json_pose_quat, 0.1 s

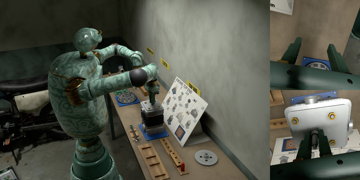R 439 11 216, 0 0 -100, -36 93 0, 15. L 370 251 207, 7 -20 -98, -97 -26 -1, 56. Base. Camera 380 -1330 976, -3 89 -45, 100 0 -6
{"right": {"position": [0.439, 0.011, 0.216], "rotation": [0.001, 0.183, -0.983, 0.002], "gripper": 0.015}, "left": {"position": [0.370, 0.251, 0.207], "rotation": [0.058, 0.789, -0.605, 0.086], "gripper": 0.056}, "base": [0.000, 0.000, 0.000]}

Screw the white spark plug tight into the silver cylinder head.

{"right": {"position": [0.439, 0.010, 0.216], "rotation": [-0.002, -0.061, -0.998, 0.004], "gripper": 0.000}}
